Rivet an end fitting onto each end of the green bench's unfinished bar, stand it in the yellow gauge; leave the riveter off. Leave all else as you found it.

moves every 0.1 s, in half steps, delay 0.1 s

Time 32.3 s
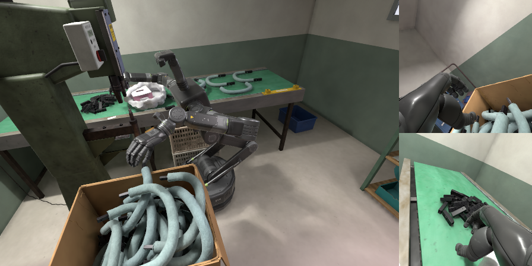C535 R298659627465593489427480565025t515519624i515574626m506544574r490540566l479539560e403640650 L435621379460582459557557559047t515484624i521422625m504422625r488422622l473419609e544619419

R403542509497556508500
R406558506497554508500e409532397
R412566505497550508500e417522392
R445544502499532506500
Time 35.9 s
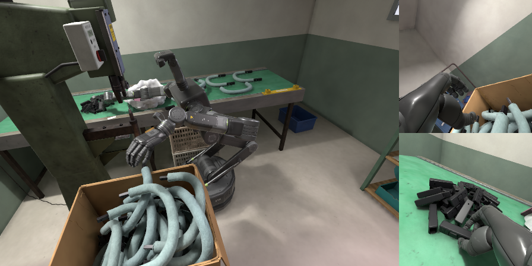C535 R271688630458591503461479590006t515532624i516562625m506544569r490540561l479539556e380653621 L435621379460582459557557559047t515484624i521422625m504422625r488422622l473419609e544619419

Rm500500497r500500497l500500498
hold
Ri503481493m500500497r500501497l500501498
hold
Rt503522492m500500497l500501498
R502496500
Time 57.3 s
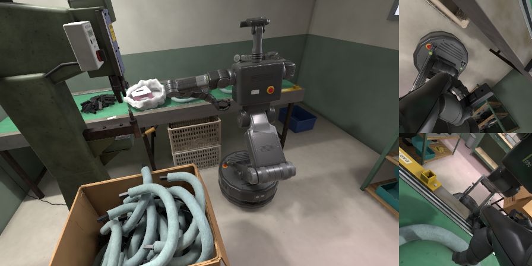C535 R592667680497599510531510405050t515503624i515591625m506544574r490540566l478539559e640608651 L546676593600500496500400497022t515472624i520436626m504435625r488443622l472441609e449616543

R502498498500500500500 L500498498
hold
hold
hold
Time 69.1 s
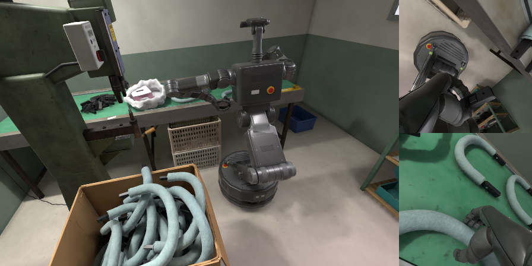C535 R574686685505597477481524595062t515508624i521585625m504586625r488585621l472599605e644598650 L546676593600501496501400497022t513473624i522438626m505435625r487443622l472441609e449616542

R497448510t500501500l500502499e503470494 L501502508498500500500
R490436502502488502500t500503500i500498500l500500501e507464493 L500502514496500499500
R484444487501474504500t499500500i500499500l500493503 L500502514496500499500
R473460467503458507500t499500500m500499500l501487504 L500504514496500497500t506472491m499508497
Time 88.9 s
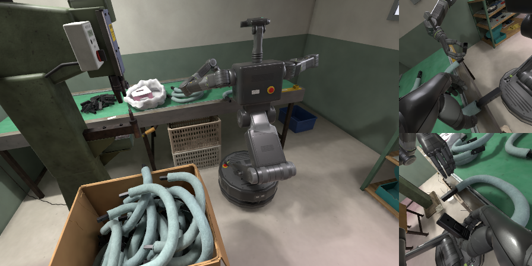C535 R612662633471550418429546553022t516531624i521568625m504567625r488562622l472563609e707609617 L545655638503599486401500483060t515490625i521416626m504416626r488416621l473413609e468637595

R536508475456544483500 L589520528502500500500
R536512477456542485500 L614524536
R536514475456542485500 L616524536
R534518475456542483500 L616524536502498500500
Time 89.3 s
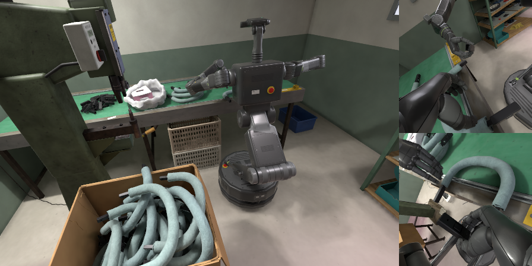C535 R619664627446525419456573552022t516531624i521568625m504567625r488562622l472563609e713610607 L569661646502599486401500484060t515490625i521416626m504416626r488416621l473413609e482641608

R534520477458542481500 L614524536
R532524477456542481500 L614524536
R532526477456542483500 L614526536504500501500
R534528479456540483500 L614526536e597496539
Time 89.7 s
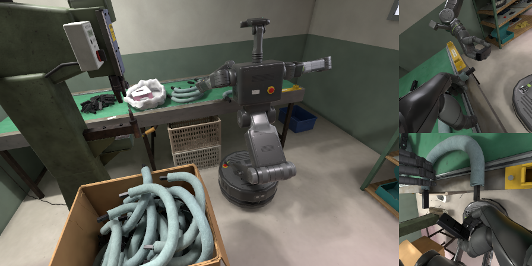C535 R624668624428511432477589538022t516531624i521568625m504567625r488562622l472563609e718611596 L589666653502599487401499483060t515490625i521416626m504416626r488416621l473413609e502643619

R534532479456540483500 L612526535504498499500e600492534
R531534481456542483500 L608526535
R527538482458540483500 L599530529e590488522
R515546496472528488500 L572534521e562482516
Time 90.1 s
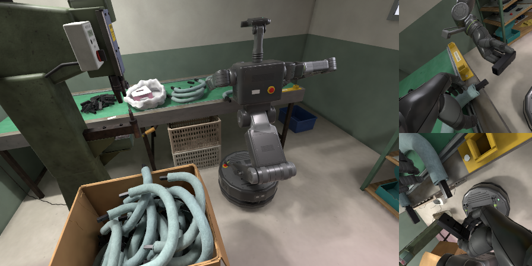C535 R631675621411502454495599512022t516531624i521568625m504567625r488562622l472563609e720611588 L612672660502599488402499483060t515490625i521416626m504416626r488415621l473413609e522641625

R501552508487514492500 L540540514e533484509
R494536511496504497500 L515548508e512492504
L502548502t500498500i500502500m500503500r500503500l500502500e500498502
L498530500t500496500i500505500m500505500r500505500l500504500e498500500
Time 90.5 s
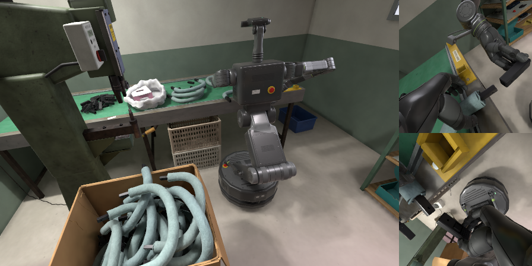C535 R631683623409501459499600506022t516531624i521568625m504567625r488562622l472563609e719612593 L618682662502599488402500483059t515490625i521416626m504416626r488416621l473414609e526639626

Lm500505500r500505500l500504500
Lt500496500i500505500m500506500r500505500l500504500
Lt500497500i500505500m500506500r500505500l500504500
Lt500496500i500505500m500506500r500505500l500504500
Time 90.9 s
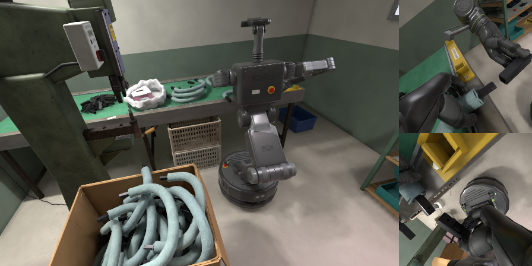C535 R631683623409501459499600506022t516531624i521568625m504567625r488562622l472563609e719612592 L618683662502599489402500482048t515486625i521423626m504424626r488423622l473419609e526639626

Lt500496500i500505500m500506500r500505500l500504500
R498498498t503524492m500489496 Lt500496500i500506500m500506500r500505500l500504500
Lt500495500i500506500m500506500r500505500l500504500
Lt500500499i500506500m500506500r500505500l500504500
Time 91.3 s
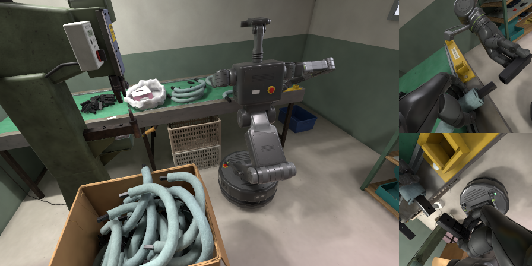C535 R631683623409501459499600506022t516531624i521567625m504567625r488562622l472563609e719612592 L618683662502599489402500482037t515482625i521430626m504431626r488429622l472425609e526639626

Li500506500m500501500r500505500l500504500
Lt500492499i500503499m500502499r500507500l500507500
Lt501479497i500506498m500504498l500508500
Lt502469492i499511496m500507497r500503499
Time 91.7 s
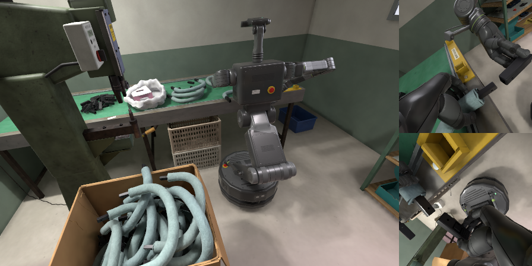C535 R631683623409501459499600506022t516530624i521567625m503566625r488562622l472563609e719612592 L618683662502599489402500482035t515482624i521432625m504433626r488434622l472432609e526639626

Lt503468491i499513496m500508497r500505498
Li499515496m500509497l500502500
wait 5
R496496497 L496496497
Rt501525491
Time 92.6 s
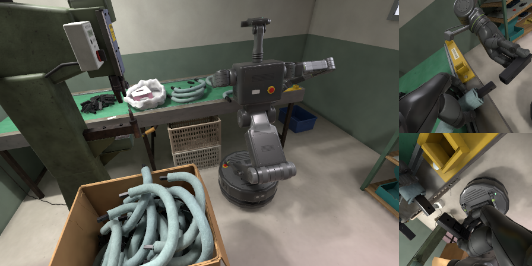C535 R631683623409501459499600506022t516530624i521567625m503566625r488562622l472563609e719612592 L618683662502599489401500483033t515480624i521432625m503432626r487433622l472436609e526639626

hold
hold
R501492508507496495500
R503488519513494492500
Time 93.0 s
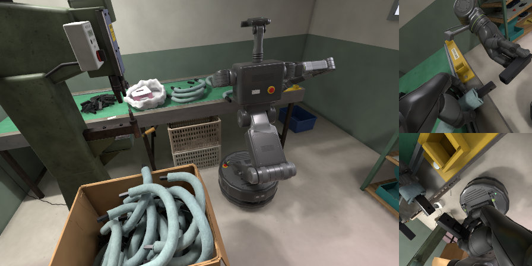C535 R631683623409502459499600506022t516530624i521567625m503567625r488562622l472563609e719612592 L618683662502599489401500483033t515480624i521432625m503432626r487433622l472436609e525639626

R501490522511494494500 Lt502470492
R497498518
R496500514
R497500510
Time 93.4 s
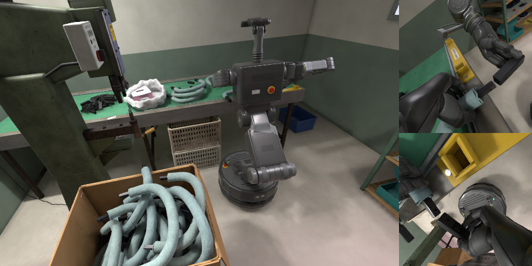C535 R631682628410507456502599512022t516530624i521567625m503567625r488562622l472563609e718612595 L617683662502599489402500483033t515480625i521432625m503432626r487433622l472436609e525639626

R497498504502500500500
hold
R496494497
R492492499
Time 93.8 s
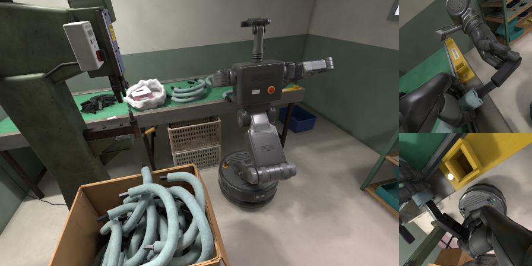C535 R631682628411508456502599513022t516530624i521567625m503567625r488562622l472563609e718612595 L617683662502599489402500483033t515480625i520432625m503432626r487433622l472436609e525639626

R492492499
R494494499 Lt501470491r501506498
R496494499498502500500
R494496499496506499500
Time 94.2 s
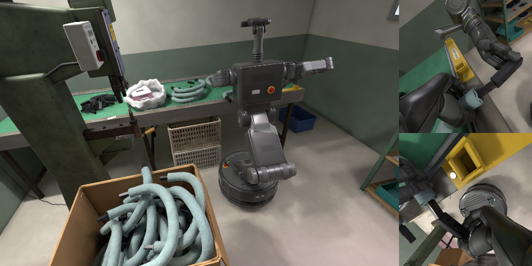C535 R630681628410507456502599512022t516530624i521567625m503567625r488562622l472563609e718612595 L617683662502599489402500483033t515480625i520432625m503432626r487433622l472436609e525639626

R492496499494512499500
R490494498492516499500
R488492498488520496500
R486490498484524496500
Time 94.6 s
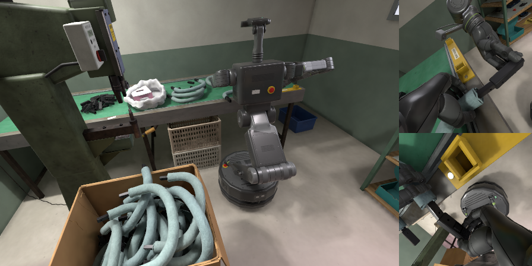C535 R628680629406506466504600506022t516530624i521567625m503567625r488562622l472563609e718612594 L617683662502599489402500482033t515480625i520432625m503432626r487433622l472436609e525639626

R486490502484524496500
R488492502486520496500
R491496507
R494498511498504498500
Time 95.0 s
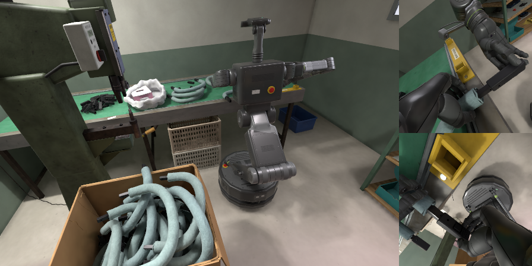C535 R625679630403506478507600496022t516530624i521567625m503567625r488562622l472563609e719612593 L617683662502599488402500483033t515480625i520432625m503432626r487433622l472436609e525639626

R496498514 L499496496
R496498512t501524491m501489495 L499496492e497488506
R496498514 L502496484e495484507
R495500517 L503494480e495486505
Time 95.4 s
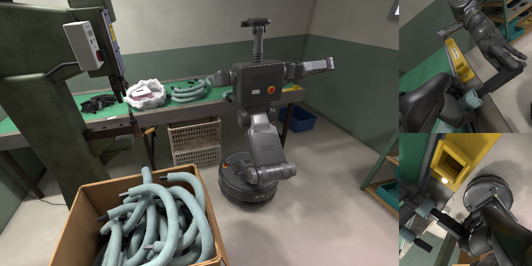C535 R625680632403506478508600495022t512530624i521567625m504567625r488562622l472563609e718612595 L617683661502599489402500482033t514480625i520432625m503432626r487433622l472436609e524637627

R495498517t506525491i499484495 L505496481e498492502
R495498517 L505496481e500496500
R497498518 L505496479e502500500
R497498518t508525491m501489496 L505496481e502502500
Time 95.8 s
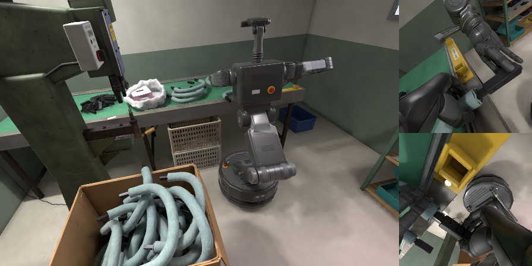C535 R624680633403506478508600494022t512530624i521567625m504567625r487562622l472563609e717612597 L617683660502599489402500482033t512480624i520432625m503432626r487433622l472436609e523636627

R497496518 L505496481t506470492
R497496518 L505496481
R500496516
R500498516 L505496481
